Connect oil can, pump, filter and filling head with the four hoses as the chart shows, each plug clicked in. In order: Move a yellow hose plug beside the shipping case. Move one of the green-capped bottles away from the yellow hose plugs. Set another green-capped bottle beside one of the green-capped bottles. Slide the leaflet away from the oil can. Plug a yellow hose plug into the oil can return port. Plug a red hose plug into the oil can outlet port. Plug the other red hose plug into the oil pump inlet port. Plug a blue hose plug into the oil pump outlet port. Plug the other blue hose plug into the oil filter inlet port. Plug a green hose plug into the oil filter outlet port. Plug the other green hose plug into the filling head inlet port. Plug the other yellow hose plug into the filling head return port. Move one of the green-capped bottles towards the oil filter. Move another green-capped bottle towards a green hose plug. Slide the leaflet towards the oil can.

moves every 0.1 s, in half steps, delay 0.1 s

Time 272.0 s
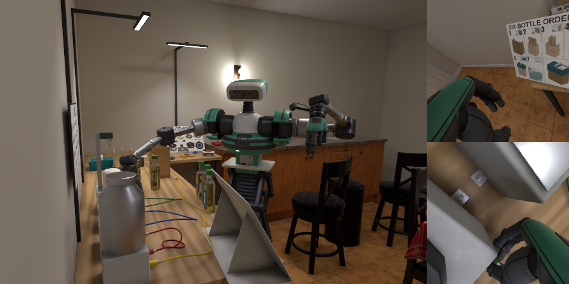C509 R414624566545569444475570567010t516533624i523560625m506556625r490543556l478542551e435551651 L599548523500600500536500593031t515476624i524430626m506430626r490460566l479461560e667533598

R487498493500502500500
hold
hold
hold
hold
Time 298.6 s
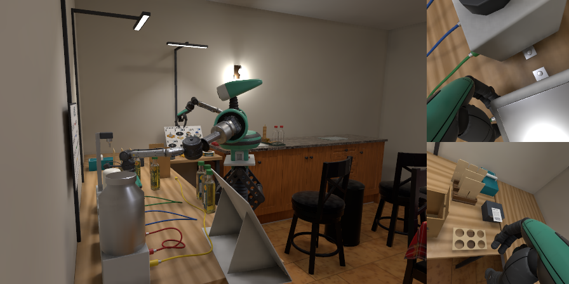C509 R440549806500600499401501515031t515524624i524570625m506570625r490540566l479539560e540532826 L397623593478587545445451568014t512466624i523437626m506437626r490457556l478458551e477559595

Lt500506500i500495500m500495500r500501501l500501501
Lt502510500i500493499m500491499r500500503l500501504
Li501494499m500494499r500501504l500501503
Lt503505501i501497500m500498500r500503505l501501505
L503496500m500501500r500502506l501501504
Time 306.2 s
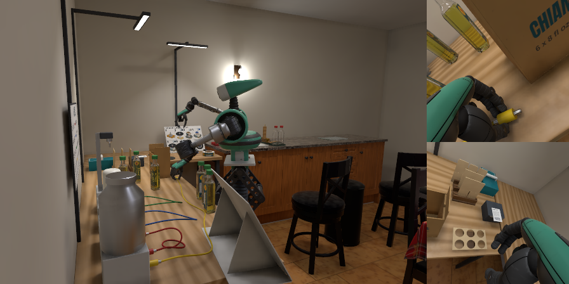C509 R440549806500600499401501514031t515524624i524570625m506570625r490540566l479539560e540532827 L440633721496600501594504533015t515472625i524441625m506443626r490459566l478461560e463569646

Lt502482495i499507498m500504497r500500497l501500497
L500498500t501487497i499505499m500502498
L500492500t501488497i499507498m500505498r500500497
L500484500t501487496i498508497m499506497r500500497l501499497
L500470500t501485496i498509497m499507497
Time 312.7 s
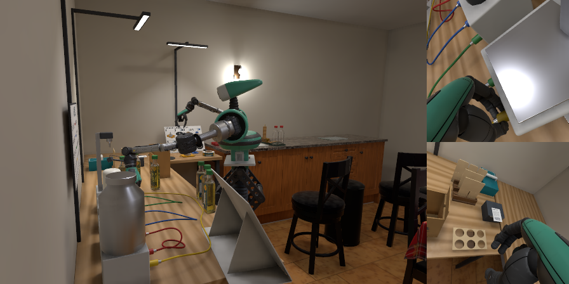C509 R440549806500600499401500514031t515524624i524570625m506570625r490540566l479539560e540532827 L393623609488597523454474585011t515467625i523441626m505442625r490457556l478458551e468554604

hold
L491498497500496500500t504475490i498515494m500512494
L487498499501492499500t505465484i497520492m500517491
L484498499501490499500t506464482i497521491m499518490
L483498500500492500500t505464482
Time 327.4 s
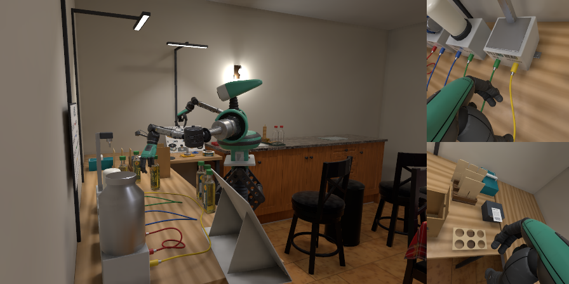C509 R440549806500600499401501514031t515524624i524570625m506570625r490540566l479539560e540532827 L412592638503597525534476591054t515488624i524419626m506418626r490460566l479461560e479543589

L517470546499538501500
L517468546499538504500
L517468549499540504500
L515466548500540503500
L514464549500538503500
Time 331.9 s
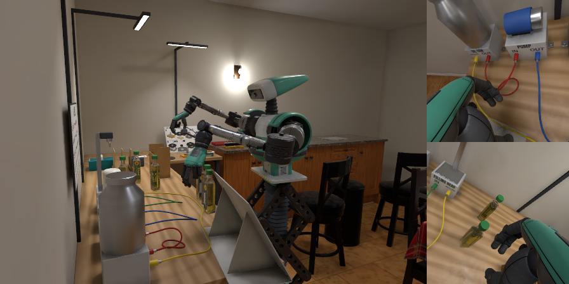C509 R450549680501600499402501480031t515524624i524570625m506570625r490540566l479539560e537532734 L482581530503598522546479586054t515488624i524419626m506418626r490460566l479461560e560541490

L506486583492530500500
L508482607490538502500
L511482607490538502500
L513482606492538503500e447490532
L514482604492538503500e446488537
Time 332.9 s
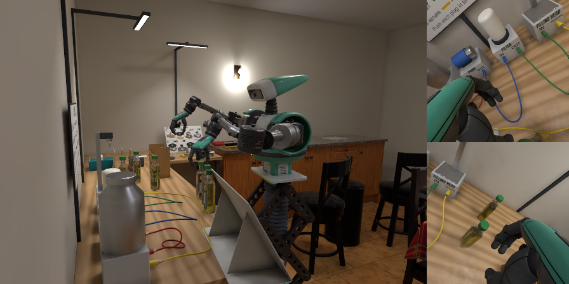C509 R450549680501600499402501480031t515524624i524570625m506570625r490540566l479539560e537532734 L489573580505600504590494544054t515488624i524419626m506418626r490460566l479461560e535534508

L522488601497538506500
L524494597497538506500
L525496593497538506500
L525500581499532504500
L520502566500526503500
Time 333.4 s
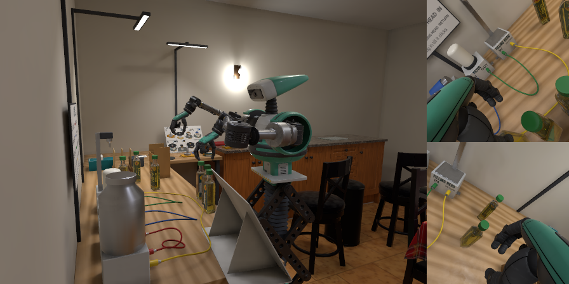C509 R450549680501600499402501480031t515524624i524570625m506570625r490540566l479539560e537532734 L495571603501600500599499513054t515488624i524419626m506418626r490460566l479461560e525532522

L511502538501516501500
L505500513501506501500
hold
hold
hold
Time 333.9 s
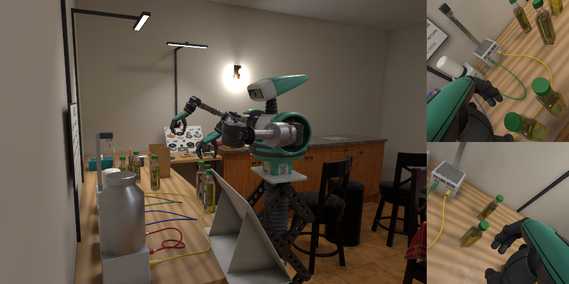C509 R450549680501600499402501480031t515524624i524570625m506570625r490540566l479539560e537532734 L496572608500600500600500507054t515488624i524419626m506418626r490460566l479461560e523532525

L501520501
L501540501e500512500
L501548501
L500544500
L500540500
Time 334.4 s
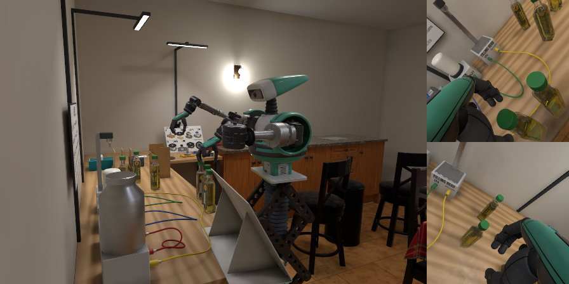C509 R450549680501600499402501480031t515524624i524570625m506570625r490540566l479539560e537532734 L496580608500600500600500507054t515488624i524419626m506418626r490460566l479461560e523536525

L501538499
L501538499
L500536500
L500522500
L500508500
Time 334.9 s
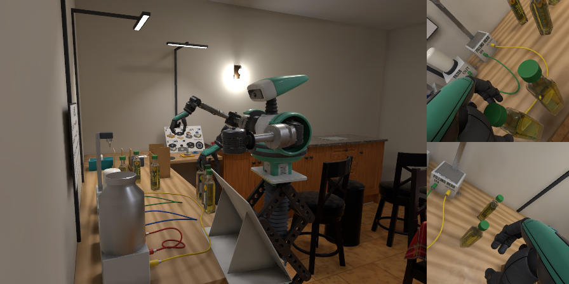C509 R450549680501600499402501480031t515524624i524570625m506570625r490540566l479539560e537532734 L496589608500600500600500507054t515488624i524419626m506418626r490460566l479461560e523540524

hold
Lt500496500i500503500m500503500
Lt500494500i500505500m500505500
Li500505500m500505500
Lt500496500i500505500m500506500
Lt500496500i500505500m500506500
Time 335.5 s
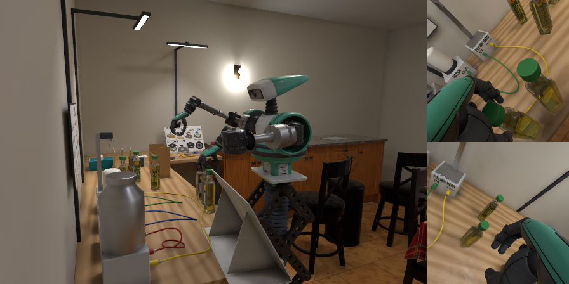C509 R450549680501600499402501480031t515524624i524570625m506570625r490540566l479539560e537532734 L496589608500600500600500507044t515483624i524424626m506423626r490460566l479461560e523540524

Li500506500m500506500
Lt500496500i500506500m500506500
Lt500496500i500506500m500506500
Lt500496500i500506500m500506500
Lt500496500i500506500m500506500
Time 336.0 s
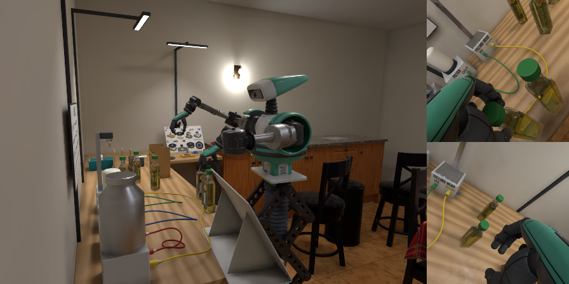C509 R450549680501600499402501480031t515524624i524570625m506570625r490540566l479539560e537532734 L496589608500600500600500507030t515477624i524432626m506432626r490460566l479461560e523540524

Lt500496500i500506500m500501499
Lt500496500i500506500
Lt500496500i500506499
Lt500499500i499502499m500501500
Lt501489497i498507497m500506498r500500499l500500499
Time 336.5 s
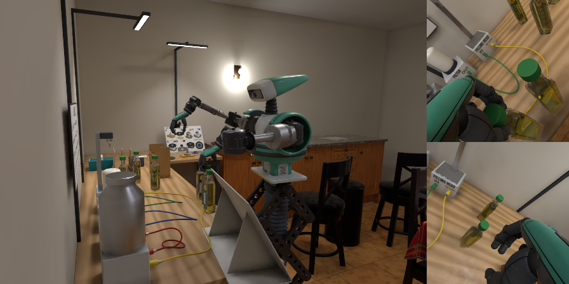C509 R450549680501600499402501480031t515524624i524570625m506570625r490540566l479539560e537532734 L496589608500600500600500507023t515474625i525438626m506434625r490460566l479461560e523540524

Lt502479493i498511496m499511496r500500497l500500497
Lt503472490i498515495m499513495l501500497
Lt503478492i498514495m499511496r500500497
Lt502483495i498511496m500509497r500500497l501499498
Ll501500498
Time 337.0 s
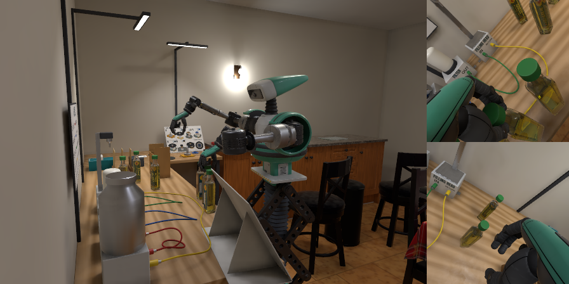C509 R450549680501600499402501480031t515524624i524570625m506570625r490540566l479539560e537532734 L496589608500600500600500507018t515470623i524439625m506436625r490460562l479461557e523540524

Lr500500497l500500498
Lr500500497l500500498
hold
Lr500499497l500499498
L501494499
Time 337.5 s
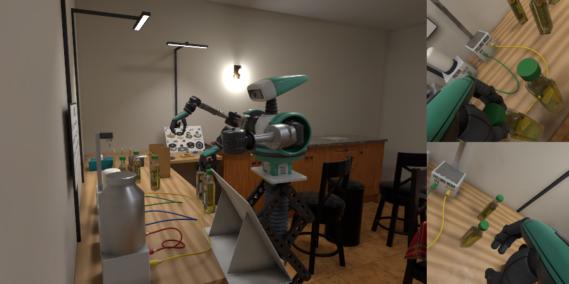C509 R450549680501600499402501480031t515524624i524570625m506570625r490540566l479539560e537532734 L496589608500600500600500507018t515471624i524439625m506436625r490460559l479460554e523540524

hold
Lr499499499l500499498
hold
hold
L499478499r500498499
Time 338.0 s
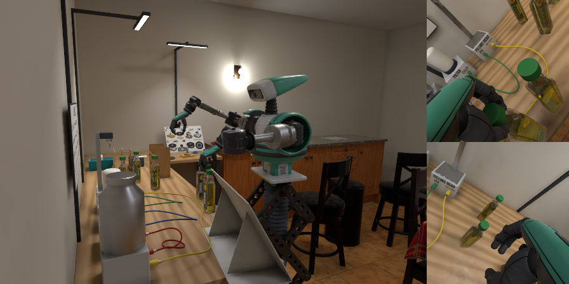C509 R450549680501600499402501480031t515524624i524570625m506570625r490540566l479539560e537532734 L496589608500600500600500507018t515471624i524439625m506436625r490458556l478458551e524540524

L491462495
L466464478t502481494i497512496m500509496e509476481
L441478460
L427488449t502479493i497513496m500511496
L427494447t502476492i498515495m499512495
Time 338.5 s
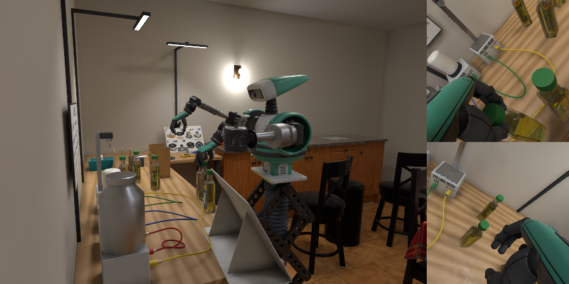C509 R450549680501600499402500480031t515524624i524570625m506570625r490540566l479539560e537532734 L488583603500600500600500507018t515471624i524439625m506436625r490457556l478458551e526537519

L429498444t502475491m499513494
L433496439e523498467
L436494437t503475491e523496470
L439496434e523496470
L436496437e518498478
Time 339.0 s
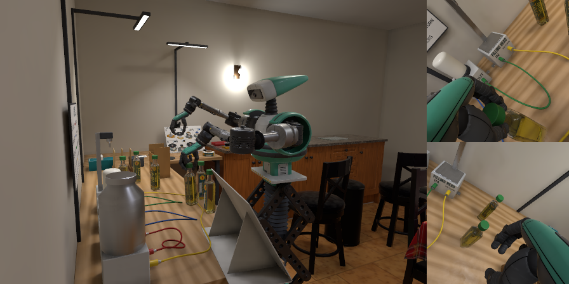C509 R450549680501600499402501480031t515524624i524570625m506570625r490540566l479539560e537532734 L470583588501600500600499506017t515470624i525440625m506437625r490457556l478458551e532537511

L432498441e510502490
L424494450
L420496460
L419498467
L417496471e477498527
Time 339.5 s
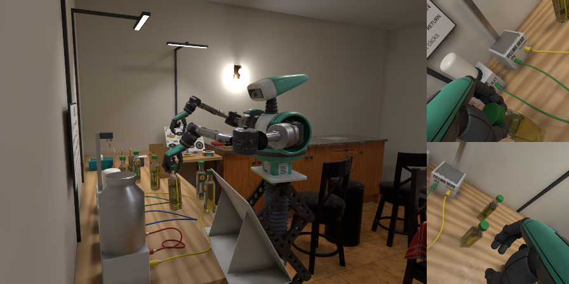C509 R450549680501600499402501480031t515524624i524570625m506570625r490540566l479539560e537532734 L451583575501600500600499507017t515470624i525440625m506437625r490457556l478458551e531538512

L416496472e474496533
L417498474e471498539
L440508482e478504532
L467522491e488510519
L489526497
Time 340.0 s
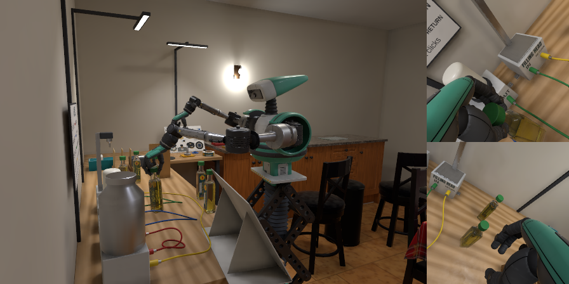C509 R450549680501600499402501480031t515524624i524570625m506570625r490540566l479539560e537532734 L433585568501600500600499507017t515470624i525440625m506437625r490457556l478458551e526538520

L499520501
L501508501
hold
hold
hold
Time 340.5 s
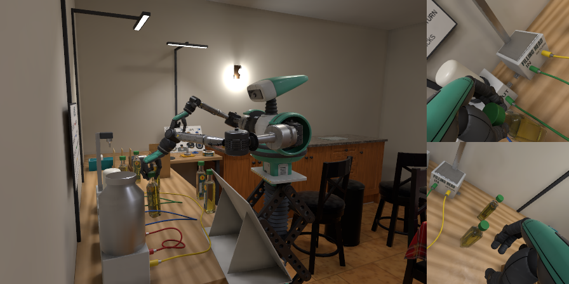C509 R450549680501600499402501480031t515524624i524570625m506570625r490540566l479539560e537532734 L432589568500600500600500507017t515470624i525440625m506437625r490457556l478458551e526540520

hold
L503498500t503481494i497511496m500510496
Lt501493499i499504499m500503499
Lt500501500i500499500m500499500
Lt500501500
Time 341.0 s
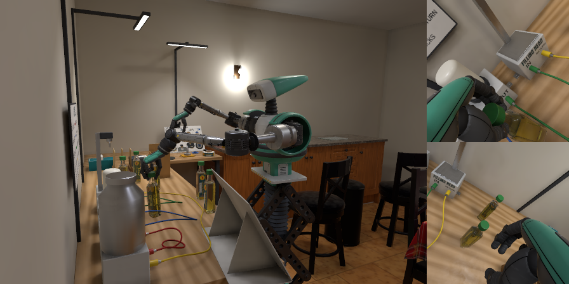C509 R450549680501600499402501480031t515524624i524570625m506570625r490540566l479539560e537532734 L432589568500600500600500507019t515472624i524439626m506436625r490457556l478458551e526540520

Lt500501500i500498500m500498500
Lt500501500i500498500m500498500
Lt500505500i500493500m500494500r500501501l500501501
Lt500511500i500486500m500489500r500501502
Lt501516499i499485499m500487500r500502506l500501504
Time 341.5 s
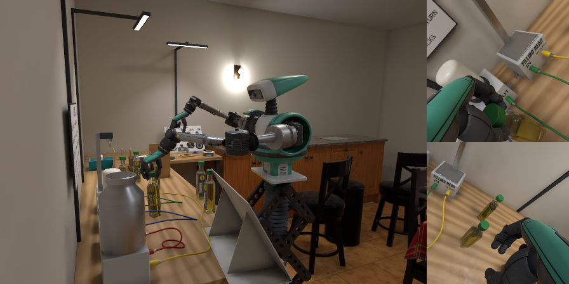C509 R450549680501600499402501480031t515524624i524570625m506570625r490540566l479539560e537532734 L432589568500600500600500507029t515476624i525434626m506431625r490457556l478459551e526540520

Lt501515499i499489500m500491500r500501504l501501504
L500500500t500511499r500502507l501501506
Lt500500501r500501505
L500498500t500495501l500501504
L500490500t500493501r500500502l500500502
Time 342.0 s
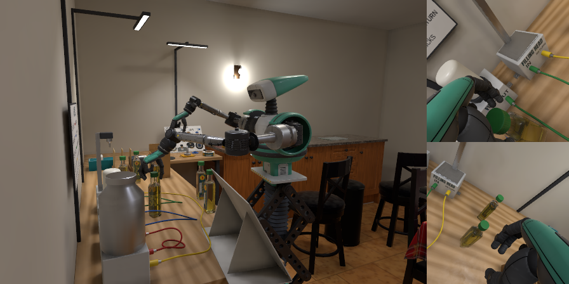C509 R450549680501600499402501480031t515524624i524570625m506570625r490540566l479539560e537532734 L432589568500600500600500507056t515492624i524420626m506420625r490460564l479461558e526540520

L500476500
L500456500
L500436500
L500426500
L501428501
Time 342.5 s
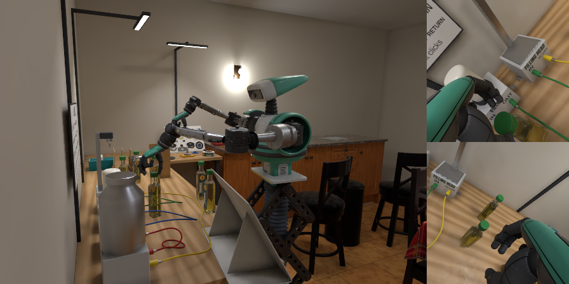C509 R450549680501600499402501480031t515524624i524570625m506570625r490540566l479539560e537532734 L432579568500600500600500507051t515486625i524420626m506420625r490460566l478461559e526535520

L501454501e500474503
hold
hold
hold
hold
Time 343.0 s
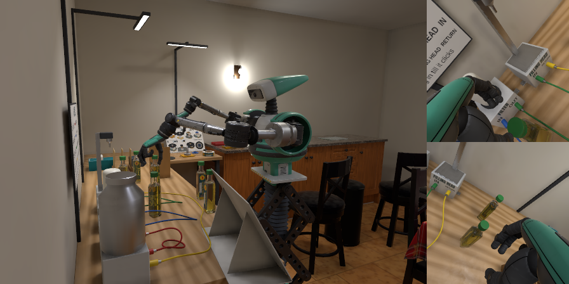C509 R450549680501600499402501480031t515524624i524570625m506570625r490540566l479539560e537532734 L432571568500600500600500507051t515486625i524420626m506420625r490460566l478461559e525532521

hold
hold
L501500499
hold
hold
L499500499
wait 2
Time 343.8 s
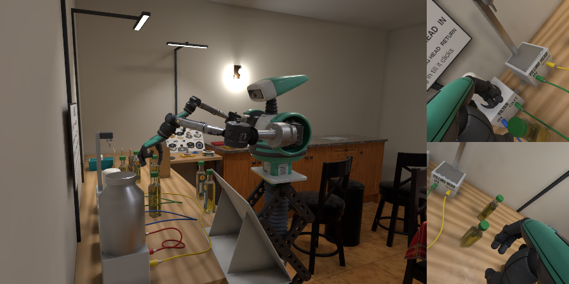C509 R450549680501600499402501480031t515524624i524570625m506570625r490540566l479539560e537532734 L432571568500600500600500507051t515486625i524420626m506420625r490460566l478461559e525532521

L530498532t500502500i500498500m500498500
L560498562
L576498580
L576498580
L576498580e496492507
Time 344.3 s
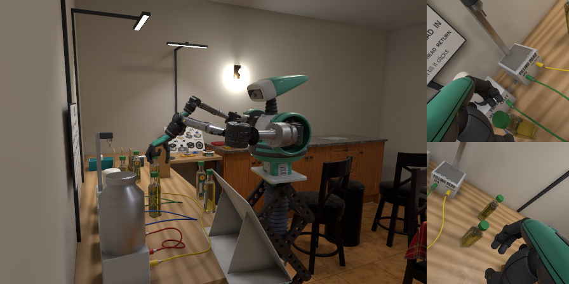C509 R450549680501600499402501480031t515524624i524570625m506570625r490540566l479539560e537532734 L445571582500600500600500507054t515488625i524419626m506419625r490460566l478461559e526532520

L574498579e493488513
L574500579e489490520
L573498580e484490532
L573500583e481492537
L571500582
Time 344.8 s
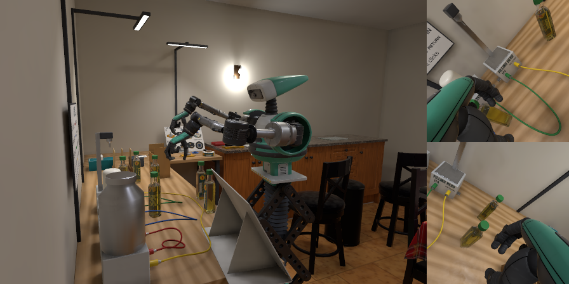C509 R450549680501600499402501480031t515524624i524570625m506570625r490540566l479539560e537532734 L462571600500600500600500507054t515488625i524419626m506419625r490460566l478461559e523530526

L571502582
L569500582
L567500580
L566500576e483490558
L557500565
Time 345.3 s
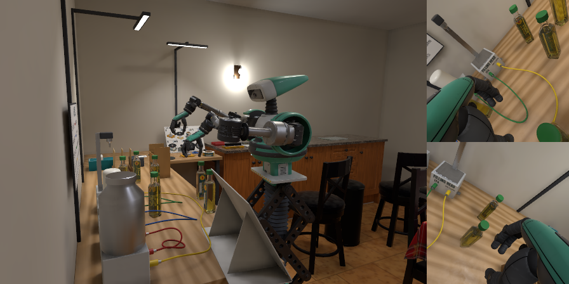C509 R450549680501600499402501480031t515524624i524570625m506570625r490540566l479539560e537532734 L481571622500600500600500507054t515488625i524419626m506419625r490460566l478461559e518529539

L545500551
L526500528
L510500510
hold
hold
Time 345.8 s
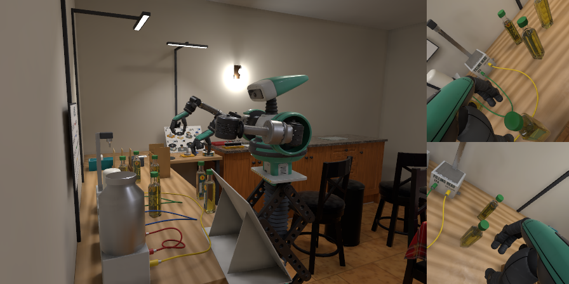C509 R450549680501600499402501480031t515524624i524570625m506570625r490540566l479539560e537532734 L487572629500600500600500507054t515488625i524419626m506419625r490460566l478461559e517528546

hold
L499520501
L499540501
L499548501
L499544501
